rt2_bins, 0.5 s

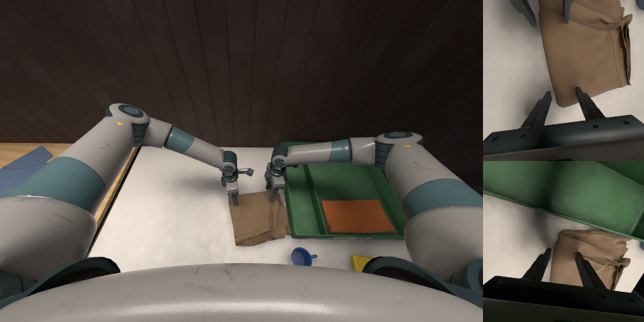R 472 -146 46, -17 5 -98, -98 -12 16, 62. L 449 29 46, -16 -9 -98, -98 -10 16, 62. Base. Head 0 54. Camera 130 -1 815, 58 0 -82, 0 -100 0

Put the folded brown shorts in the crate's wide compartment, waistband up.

0 126 130 115 128 129 128 131 125 128 115 128 128 128 132 128 128 128 128 128
